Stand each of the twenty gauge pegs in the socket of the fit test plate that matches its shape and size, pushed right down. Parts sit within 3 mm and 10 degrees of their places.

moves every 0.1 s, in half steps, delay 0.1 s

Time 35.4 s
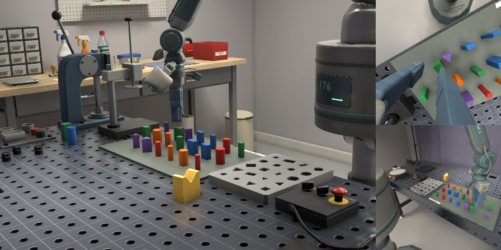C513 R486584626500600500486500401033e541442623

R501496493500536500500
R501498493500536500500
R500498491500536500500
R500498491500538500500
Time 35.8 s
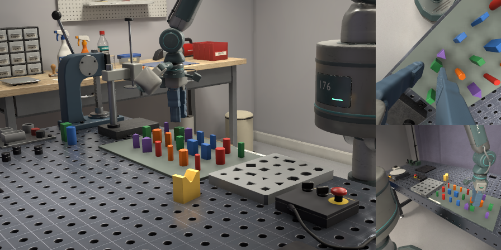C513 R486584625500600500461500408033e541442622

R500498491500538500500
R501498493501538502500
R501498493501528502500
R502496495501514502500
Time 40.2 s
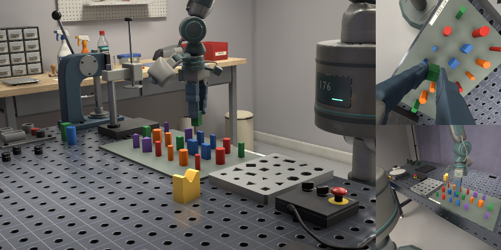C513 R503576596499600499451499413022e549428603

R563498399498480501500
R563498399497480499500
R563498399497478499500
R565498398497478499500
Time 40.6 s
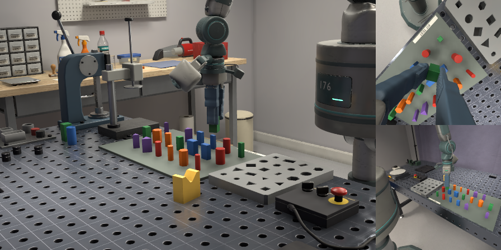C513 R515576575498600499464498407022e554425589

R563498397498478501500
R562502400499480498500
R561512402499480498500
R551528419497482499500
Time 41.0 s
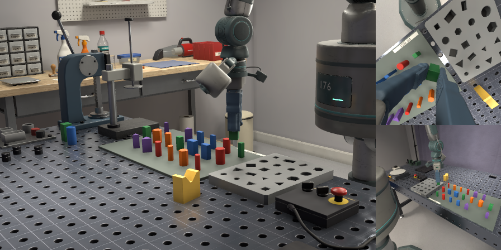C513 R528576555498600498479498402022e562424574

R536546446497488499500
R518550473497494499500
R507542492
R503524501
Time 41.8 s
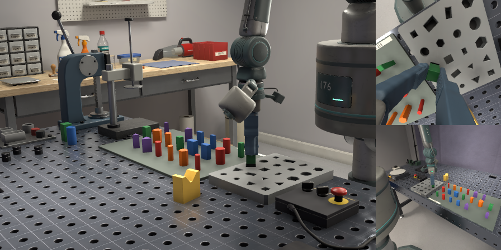C513 R536588542499600497488497401022e562434563

hold
hold
R498496505
hold
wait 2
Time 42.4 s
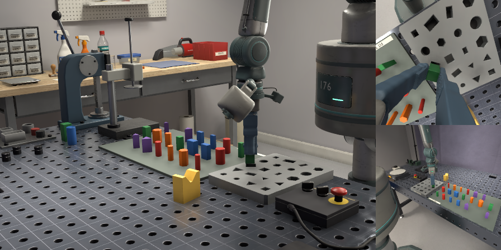C513 R535588542499600497488497401022e562434563

R503504501
R504510500
R502514499
R502514499
R501514502
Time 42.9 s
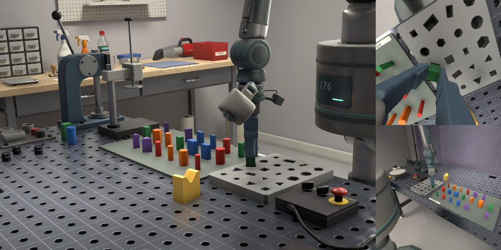C513 R536590542499600497488497401022e561436562

R499520503
R499518503
R501516502
R501510502
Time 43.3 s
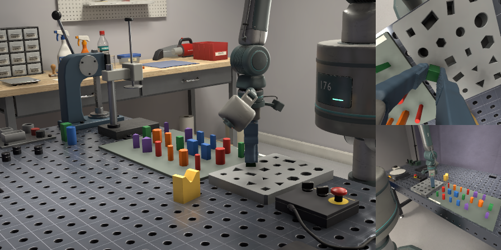C513 R536593542500600497489497401022e560439561

hold
hold
R499490503
R499474503
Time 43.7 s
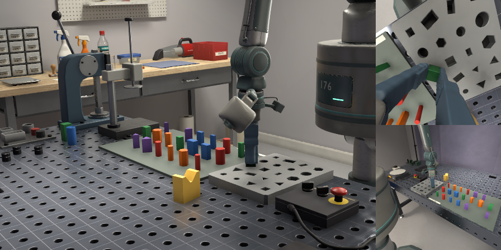C513 R536594542499600497489497401022e560439561

R499464503
R502466504
R501478502
hold
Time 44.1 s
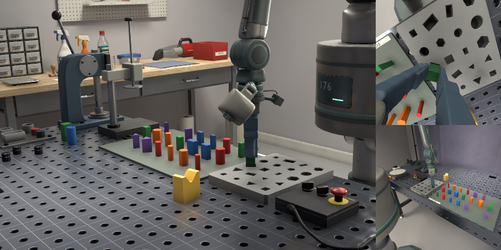C513 R536589542499600497488497401022e561435563

R501496502
hold
hold
R501502502
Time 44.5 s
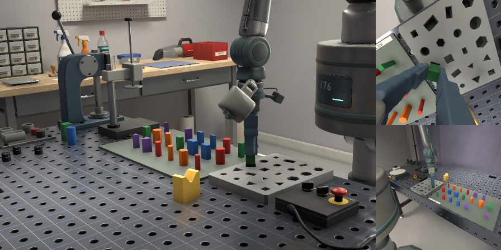C513 R536588542499600497488497401022e562434563

R501508502499498498500
R500514500499492498500
R500514500500490500500
R503508501500504500500
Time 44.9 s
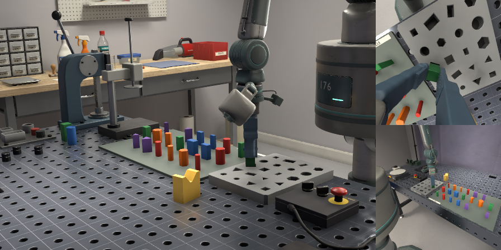C513 R536590542501600497492497400022e561436562

R500506500498518501500
R501504502498506501500
R502500504498488501500
R502498504498496501500
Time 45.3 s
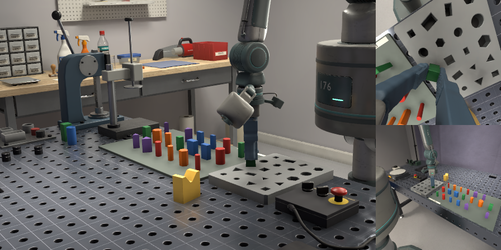C513 R536591542500600497488497401022e560437562

R500498504500514500500
R499500503500510500500
R501502502501496502500
R501506502
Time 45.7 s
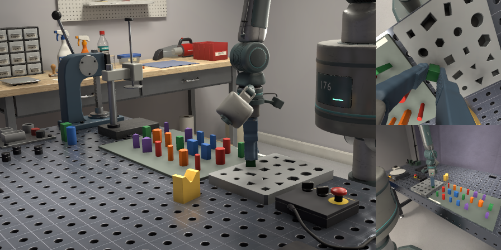C513 R536591542500600496486496401022e560437562

R501508502500496500500
R501510502
R501514502500500500500
hold
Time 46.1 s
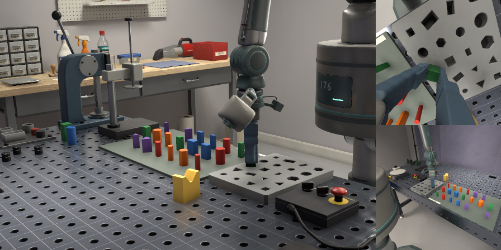C513 R536594542500600496489496401022e560439562

hold
hold
R501506502500500500510
R501506502500500500506
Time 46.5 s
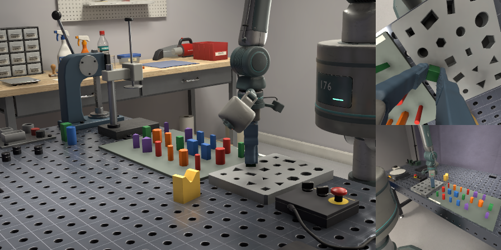C513 R536594542500600497489497401022e560439561

hold
hold
R503492501
R502488499
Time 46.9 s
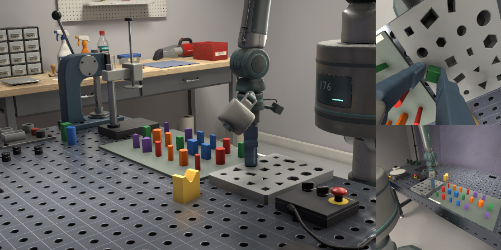C513 R536595542500600497488497401028e559440561

R501478497
R502466499
R503450501
R502438504
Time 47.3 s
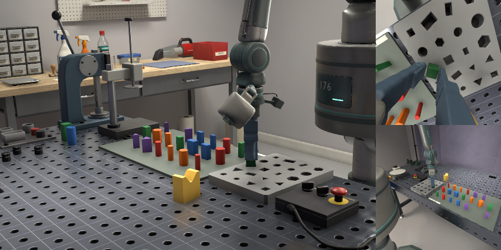C513 R536590541500600497488497401028e561437562

R487434515500504500506
R467442541500512500500
R445460565500518500500
R432478579500522500500
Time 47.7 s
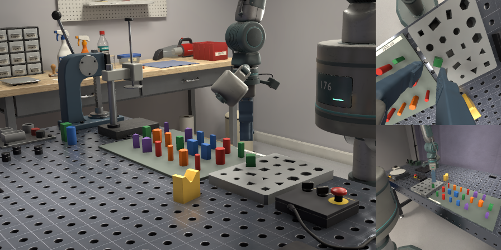C513 R531578546499600497483497401034e564427567

R429490582502524499500
R430496584502526499500
R430498584503524501500
R428498585501524502500
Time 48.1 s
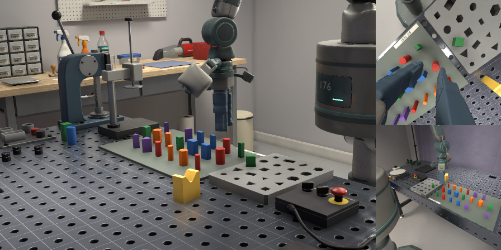C513 R517576563500600497467497406034e557427580

R428498585501524502500
R428498583503524501500
R429498582503524501500
R431498581503524501500
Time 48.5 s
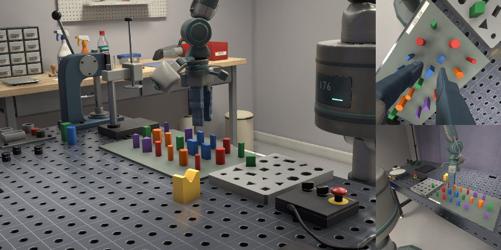C513 R500576582499600498450498414034e549431595

R429498582503524501500
R429498582503524501500
R429498582501524502500
R429498582501524502500
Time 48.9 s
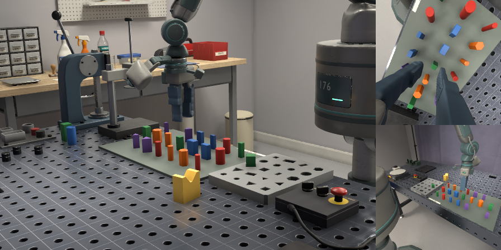C513 R487576597500600499437499422034e545435603

R430500580501524502500
R433506576503524501500
R442516567503520501500
R456528551503516501500
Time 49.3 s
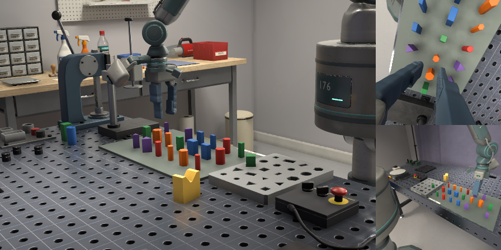C513 R472577613500600499425499434034e540444613

R474532533501510502500
R487528515
R498516505
R502506499501500502500
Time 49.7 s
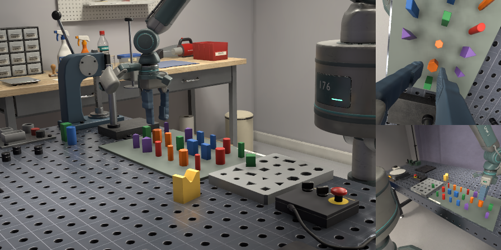C513 R467584619500600499421500439034e537453618

hold
hold
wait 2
R505496497
hold
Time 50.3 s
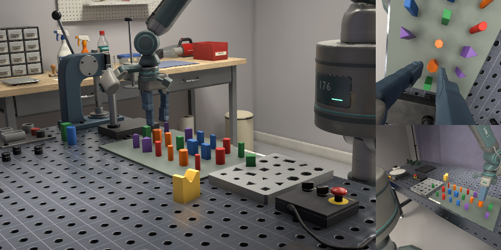C513 R467584619499600500421499439034e536454618

hold
R504498498
hold
hold
R504508498
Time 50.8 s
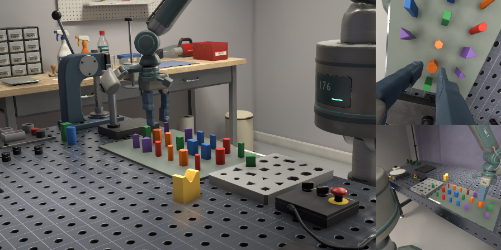C513 R467585619499600500421499439034e537454618

R504520498
R504532498
R502534499
R502530499
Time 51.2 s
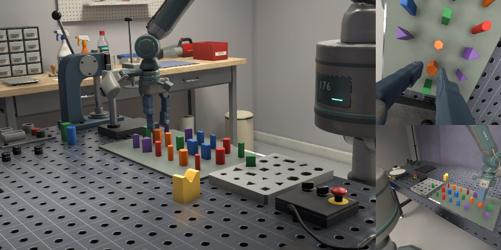C513 R467588619500600500421500439034e536457618

R503520501501498502500
R505510502
R507502501
R505498502
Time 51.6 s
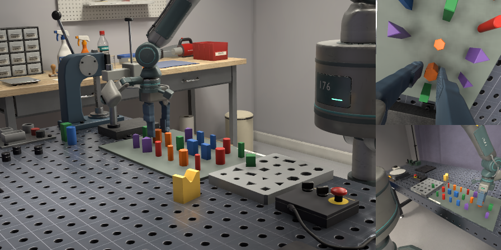C513 R467594619499600500421499438034e535461618

hold
R503498501500500500465
R504498498
hold
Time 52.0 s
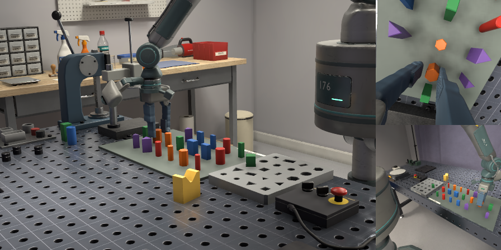C513 R468594619499600500421499438034e535461618

hold
hold
hold
R502494499
R502480499
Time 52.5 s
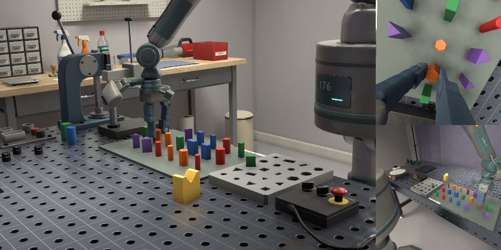C513 R468594619499600500421499438024e535461618

R502464499
R504448500
R507440496
R522430478500496500500
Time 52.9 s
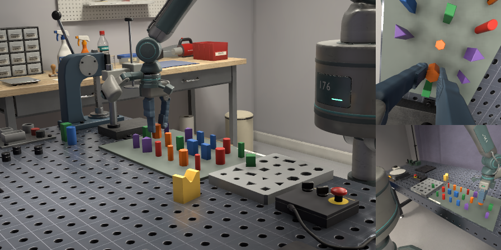C513 R468587619499600500421499438024e537454618

R539432453500492500500
R559450430500490500500
R571474418499488498500
R577490412499488498500
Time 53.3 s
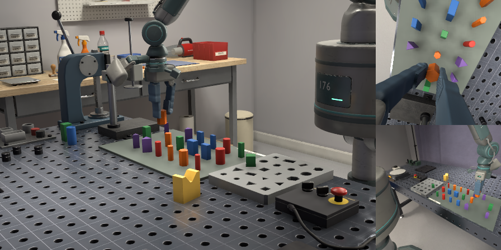C513 R474576611498600500424498435024e541442613

R577496412499488498500
R577498412500488500500
R577498412498488501500
R577496412497488499500
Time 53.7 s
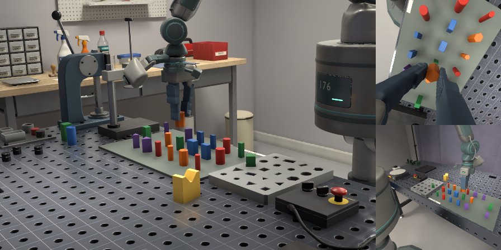C513 R489576594498600500430499429024e546434602

R577496412499488498500
R577496412499486498500
R577498412500486500500
R577498412498488501500
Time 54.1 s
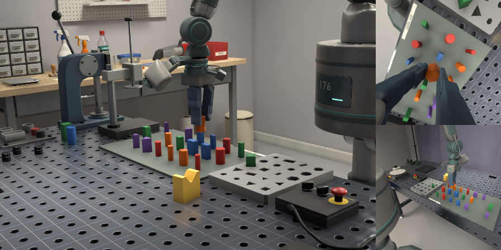C513 R504576576498600499437498422024e551429590

R577498412497488499500
R575498413497488499500
R575496413499488498500
R575496413499488498500
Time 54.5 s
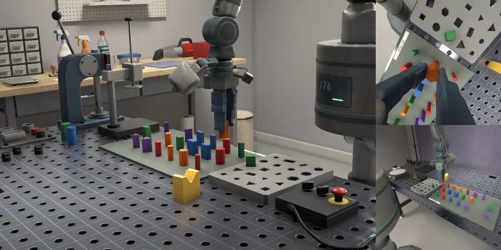C513 R520576558498600498444497417024e559426577

R575498413497486499500
R576498415498486501500
R574498416498488501500
R573498414497488499500
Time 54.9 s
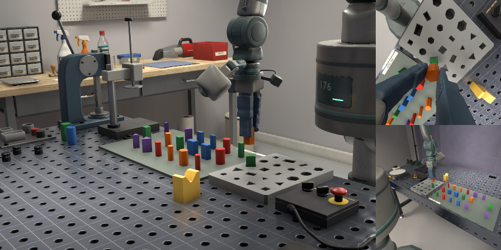C513 R535576540498600498452497412024e568425565

R573502414499488498500
R571510418499488498500
R566522427497488499500
R547538450497492499500
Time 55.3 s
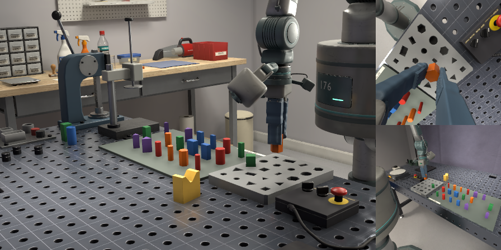C513 R550577522498600498459497409024e577426553

R527550473
R509544491
R502530499
R501512502498498501500
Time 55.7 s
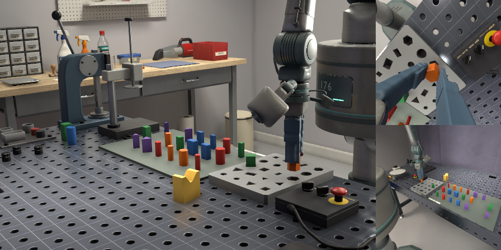C513 R556586514499600497462497407024e579434545

hold
hold
hold
hold
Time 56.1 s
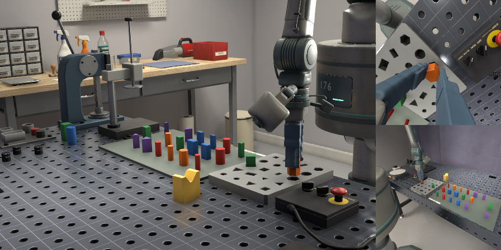C513 R556588514498600497463496407024e579435544

hold
R500498504
R499498507
hold
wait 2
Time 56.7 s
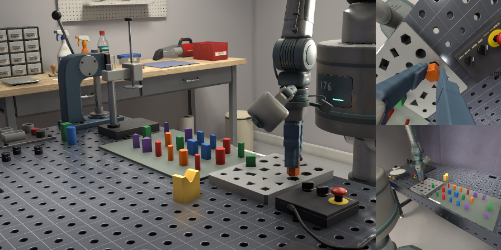C513 R556588515498600497463496407024e579435544

R501504502
R501510502502502499500
R501514502
R501512502500500500500
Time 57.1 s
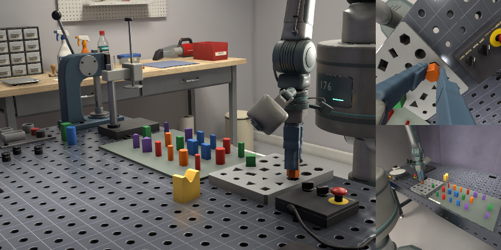C513 R556590515499600498462497407024e578436544

R501512502
R502514504
R502518504
R499516503
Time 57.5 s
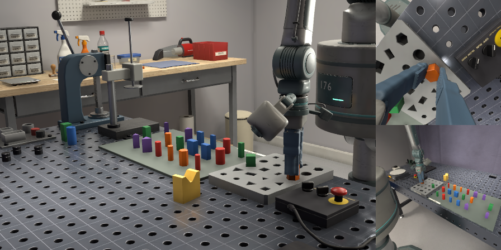C513 R556593514499600497463497407024e578439543

R499508503
R502502504
hold
hold
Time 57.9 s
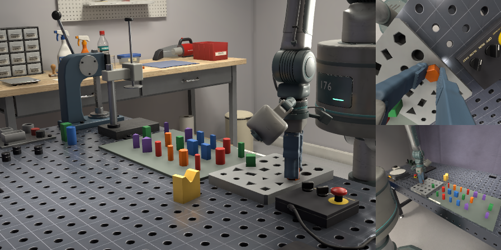C513 R556595514499600497463497407024e577441542

R502502504500500500510
R502502504500500500506
hold
hold
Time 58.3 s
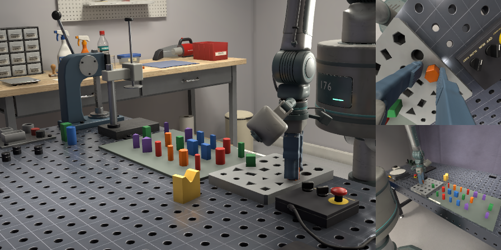C513 R556595514499600498463497407034e577441542

R501496502
R500492500
R499482498
R500466500
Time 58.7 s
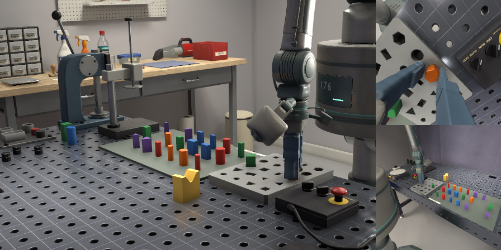C513 R556595514499600498463497407031e577441542

R501448502
R501432502
R487432515500498500504
R467440541500492500500
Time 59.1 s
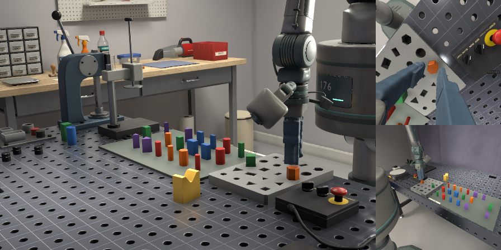C513 R556584514499600497463497407031e579434545

R443458564500488500500
R432476579502488499500
R429492582502488499500
R430496584502486499500
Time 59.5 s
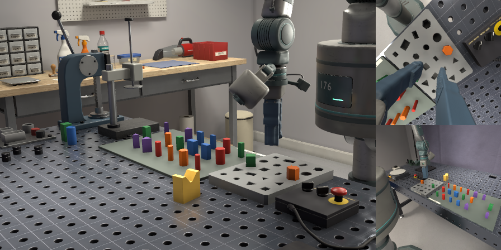C513 R544577527499600498470498405035e575426555

R428498585502486499500
R428496585503486501500
R429500582503486501500
R433506581501486502500
